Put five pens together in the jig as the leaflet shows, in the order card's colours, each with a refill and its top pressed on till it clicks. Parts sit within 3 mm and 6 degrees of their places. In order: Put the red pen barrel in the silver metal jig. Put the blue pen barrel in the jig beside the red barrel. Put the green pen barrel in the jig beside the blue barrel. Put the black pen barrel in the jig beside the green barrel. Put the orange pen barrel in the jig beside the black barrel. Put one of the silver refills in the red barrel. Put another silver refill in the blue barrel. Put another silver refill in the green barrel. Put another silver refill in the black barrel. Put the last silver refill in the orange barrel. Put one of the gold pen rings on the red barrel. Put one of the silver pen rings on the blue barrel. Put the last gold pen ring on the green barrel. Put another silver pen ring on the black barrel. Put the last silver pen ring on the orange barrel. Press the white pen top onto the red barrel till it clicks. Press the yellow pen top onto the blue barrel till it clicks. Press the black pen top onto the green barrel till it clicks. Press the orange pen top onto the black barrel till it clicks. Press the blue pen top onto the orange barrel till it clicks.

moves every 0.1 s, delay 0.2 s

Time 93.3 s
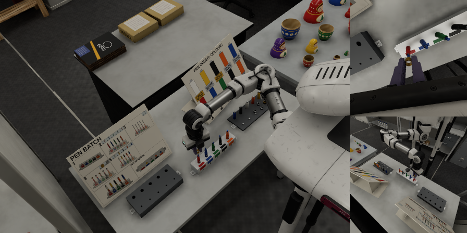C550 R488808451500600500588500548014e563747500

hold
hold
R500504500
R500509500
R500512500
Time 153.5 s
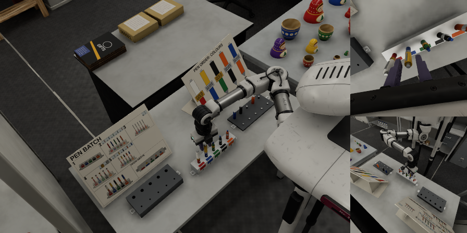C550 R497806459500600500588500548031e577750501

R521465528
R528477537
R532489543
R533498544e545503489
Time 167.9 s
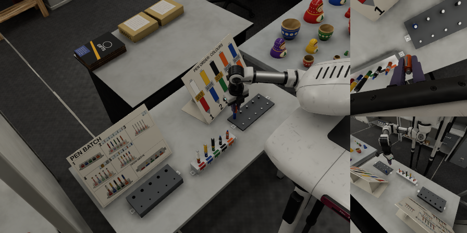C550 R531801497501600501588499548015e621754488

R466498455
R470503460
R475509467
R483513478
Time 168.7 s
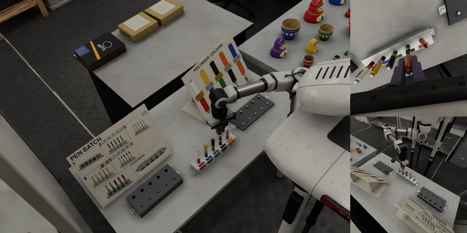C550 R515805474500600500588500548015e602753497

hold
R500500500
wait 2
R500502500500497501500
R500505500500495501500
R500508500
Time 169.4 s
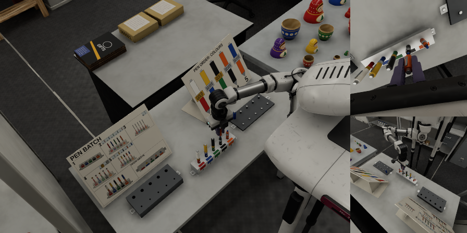C550 R515806474500600500588500548015e602754497

R500510500
R500511500
R500511500
R500511500
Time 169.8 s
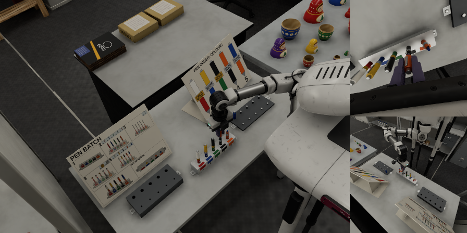C550 R514809474499600500586501552015e602756497

R500511500
R500509500
R500508500
R500508500
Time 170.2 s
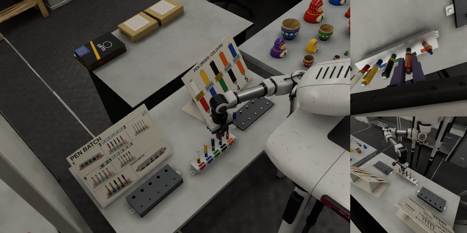C550 R515814474499600500586501552015e602758497

R500510500
R500510500
R500509501
R500503501
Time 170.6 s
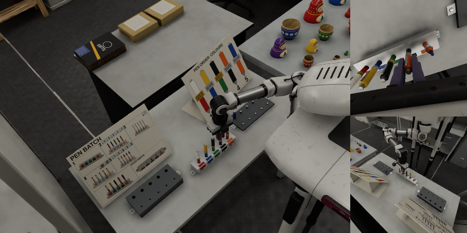C550 R515814474499600500586501552015e602758497

R500496500
R500495500500502500500e501500500
R500496500501505500500e499503500
R500502500e499504500
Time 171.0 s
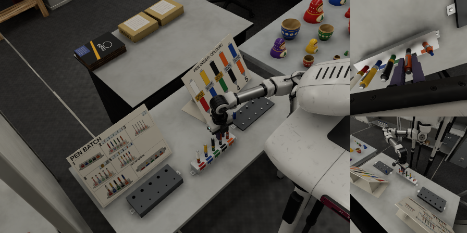C550 R515813474499600500587501550015e602758497

R500506500e500502500
hold
hold
hold
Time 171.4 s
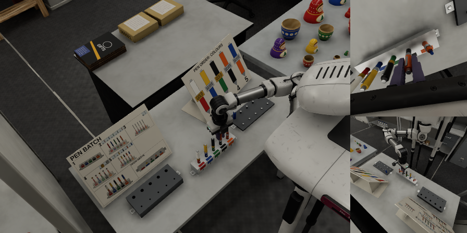C550 R515814474499600500588500548015e602759497

R500502500500500500516
hold
hold
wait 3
R500498500
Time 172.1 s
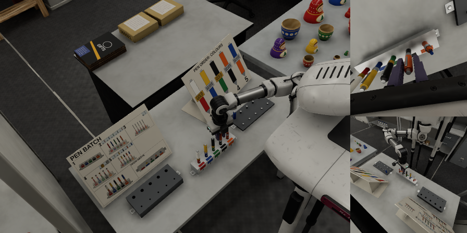C550 R515815474500600500588500548031e602759497

R500490500
R500481500
R500471501
R501465503
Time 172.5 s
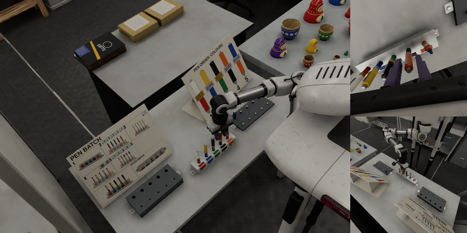C550 R515811474499600500588500548031e602757497

R507468513
R513477525499500500500
R519488538
R523496545
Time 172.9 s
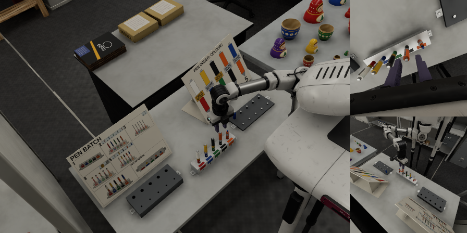C550 R518798481499600500588501548031e606751495

R525503548
R525507547500500499500
R524513546
R522519545
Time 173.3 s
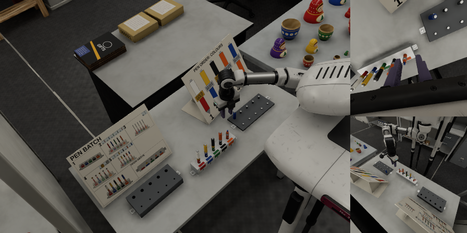C550 R526799499499600499588501548031e616752491

R520529540
R517537533
R512545523e504525496
R507549515
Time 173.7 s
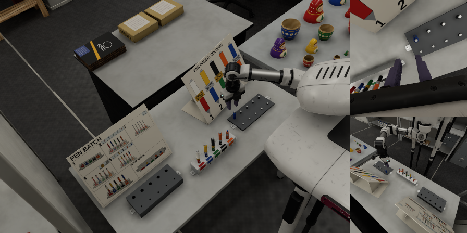C550 R534810516500600499588501548031e620758489

R503547507
R501540502
R500530500
R500521500
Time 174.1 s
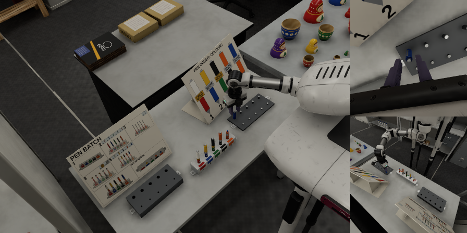C550 R536829520500600499588500548031e621767487

R500510500
R500503500
hold
hold
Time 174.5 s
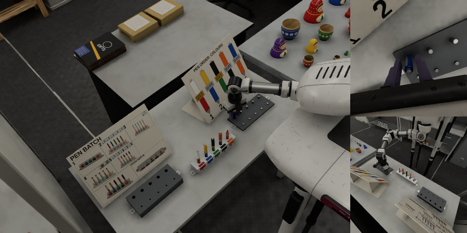C550 R536834520500600500588500548031e620770487

R500500500500500500470
hold
hold
hold
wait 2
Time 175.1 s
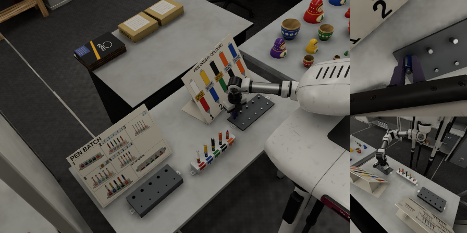C550 R536834520500600500588500548015e620770487

R500496500
R500488500
R499477498e501492501
R499467496
R497460490
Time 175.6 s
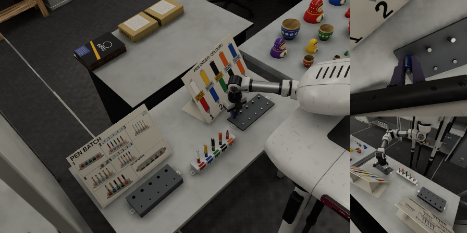C550 R536829520500600500588500548015e621768487

R493457482
R489459473
R487465466
R485471461
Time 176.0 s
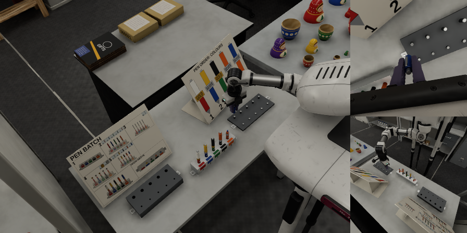C550 R533811511500600500588500548015e621760488

R484475458e490490506
R484479457e489493507
R484485457
R486496462
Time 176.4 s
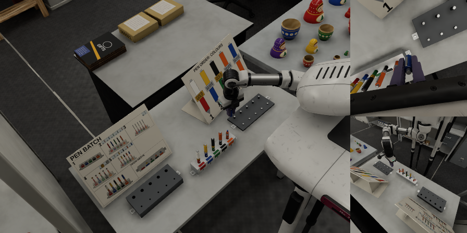C550 R528801495500600500588500548015e617755490

R489508471
R493514482
R497514492
R499510498500500500500
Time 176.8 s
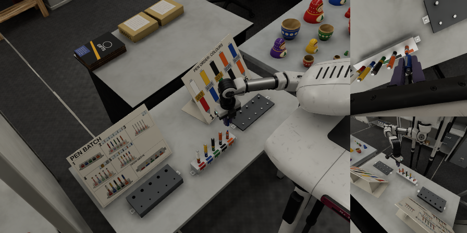C550 R524803483500600500588500548015e613755493

R500505500
hold
hold
hold
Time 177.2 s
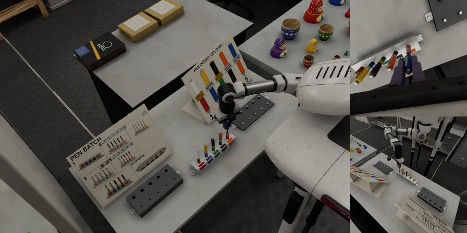C550 R523805482500600500588500548015e613756493

R500502500500497500500
R500505500501495501500
R500508500501496501500
R500510500
R500511500500499500500
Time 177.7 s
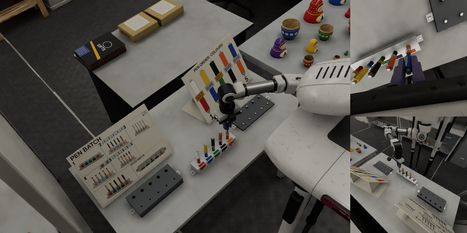C550 R523807482499600501586500552015e613757492

R500511500
R500511500
R500511500
R500510501
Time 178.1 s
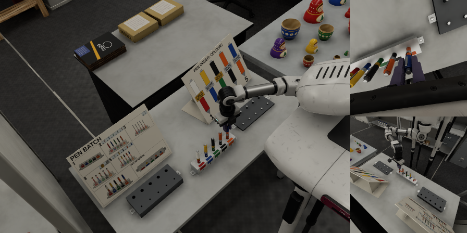C550 R523812482499600501585500553015e614759492

R500508500
R500508500
R500510500
R500510501
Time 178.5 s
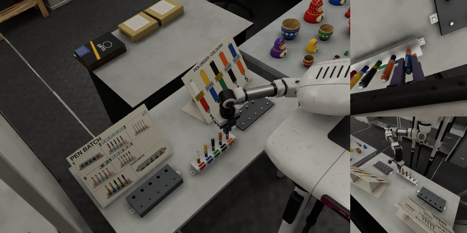C550 R523814482499600501585501553015e614760492

R500509501
R500502500
R500496500
R500495500500503500500
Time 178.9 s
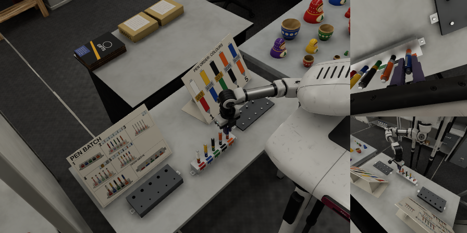C550 R524814482499600501585500553015e614760492

R500496500500506500500
R500501500
R500505501
R500505500
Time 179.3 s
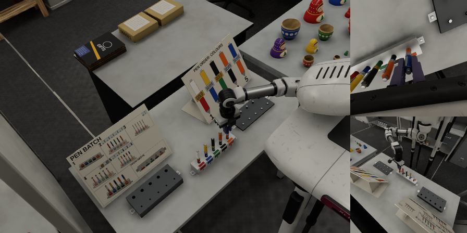C550 R523813482499600500588500548015e614760492

hold
hold
hold
R500501500500500500526
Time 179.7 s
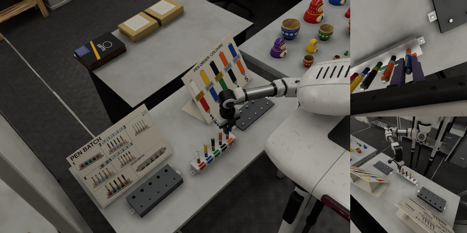C550 R523814482499600500588500548015e614760492

hold
hold
hold
hold
hold
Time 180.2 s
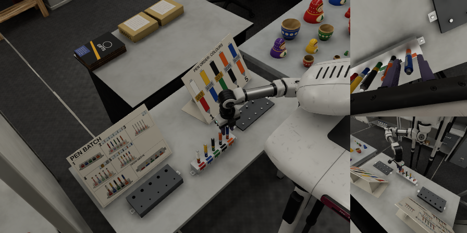C550 R523815482499600500588500548041e614760492

R500496500
R500487500e498498501
R502476497
R504465492
R507460485
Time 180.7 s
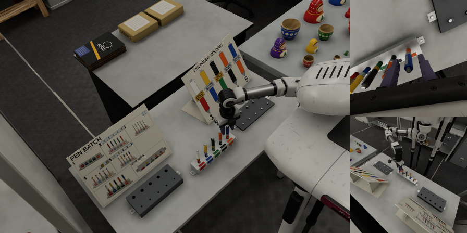C550 R524811482499600501588500548041e614759492

R511461477e508468495
R515465472e510462491
R516469470e511468490
R514476473499500499500e508482493
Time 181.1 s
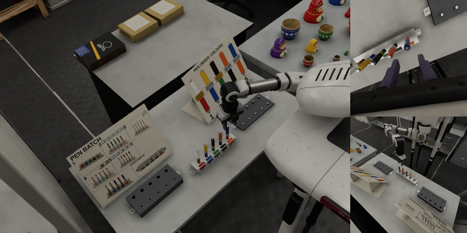C550 R527795475499600501588500548041e617746490

R509482480e505489496
R505489488
R503496495
hold
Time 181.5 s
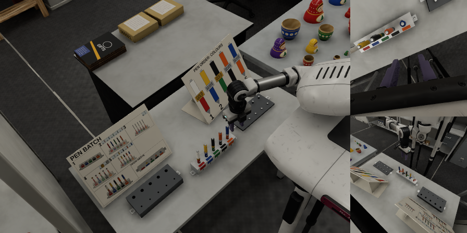C550 R533786465500600501588500548041e619740488

hold
hold
hold
hold
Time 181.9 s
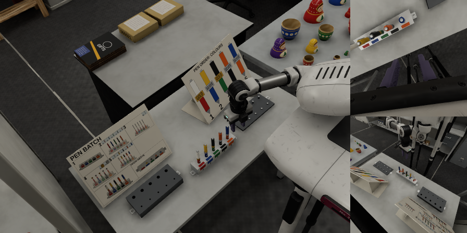C550 R533785465500600500588500548041e619740488

hold
hold
hold
hold
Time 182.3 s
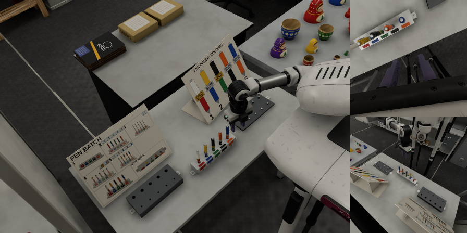C550 R533785465500600500588500548041e619740488

hold
hold
hold
hold
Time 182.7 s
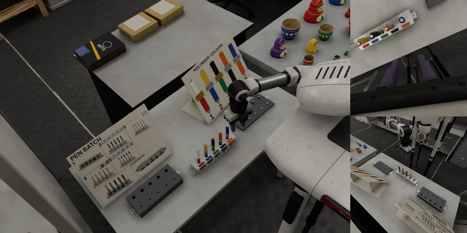C550 R533785465500600500588500548041e619740488

done
